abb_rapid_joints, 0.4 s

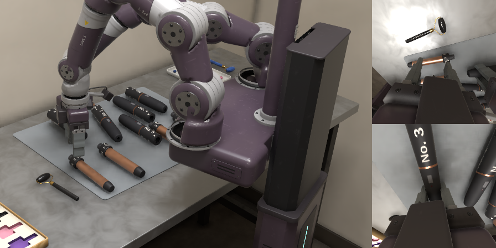R joints -32 69 -6 74 0 44 49, 499 82 886, -1 -1 -100, -30 -95 1, 34. L joints 7 17 32 109 0 22 44, 382 228 953, 0 0 -100, 76 -64 0, 56. Torso joints 764. Base. Camera -497 1322 1814, 40 -78 -49, -87 -49 7
T_ROB_R: MoveAbsJ [-31.8,69.2,-6.0,73.7,-0.2,43.6,49.4], vmax, fine, tool0;
T_ROB_R: g_MoveTo 33.8;
T_ROB_L: MoveAbsJ [6.7,17.4,31.6,109.4,-0.4,21.6,43.6], vmax, fine, tool0;
T_ROB_L: g_MoveTo 55.8;
Set_torso [764.4];
Set_base [0.0,0.0,0.0];

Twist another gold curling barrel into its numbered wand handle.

T_ROB_R: MoveAbsJ [-31.4,50.6,-1.4,95.6,-0.5,35.4,25.2], vmax, fine, tool0;
T_ROB_R: g_MoveTo 0.0;
T_ROB_L: MoveAbsJ [5.8,18.3,31.8,108.6,0.1,21.5,70.3], vmax, fine, tool0;
Set_base [0.1,-0.2,0.0];
